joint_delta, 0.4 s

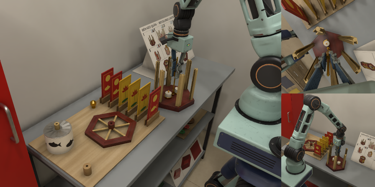R joints 0 25 -25 118 17 40 67, 422 -149 965, 0 0 -100, 98 -21 0, 15. Torso joints 405. Base. Camera -48 745 1501, 50 -67 -55, -79 -61 4

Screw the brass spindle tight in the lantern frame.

R405527383497594518926494 B500500500
